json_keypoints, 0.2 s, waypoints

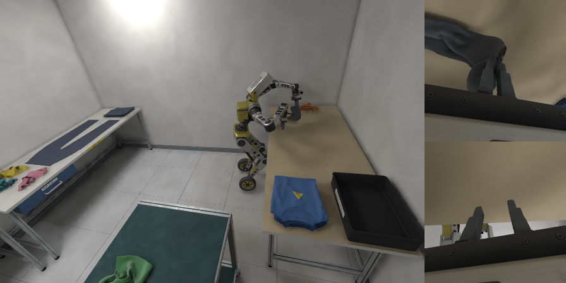R 287 -281 932, 0 0 -100, -4 -100 0, 42. L 502 12 987, 10 -32 -94, 27 -90 34, 8. Base. Camera -172 -1970 1913, -11 84 -54, 99 5 -13
{"right": {"points": [286.9, -281.7, 1051.8, 287.7, -250.2, 931.9, 285.5, -312.5, 931.7]}, "left": {"points": [489.2, 50.2, 1100.3, 505.3, -0.7, 991.9, 497.9, 24.2, 982.6]}, "base": [0.0, 0.0, 0.000]}

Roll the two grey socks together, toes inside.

{"right": {"points": [286.9, -281.6, 1051.5, 287.7, -250.1, 931.6, 285.4, -312.4, 931.5]}, "left": {"points": [482.7, 59.4, 1123.6, 507.7, 8.7, 1016.9, 497.7, 30.7, 1007.3]}, "base": [0.0, 0.1, 0.000]}
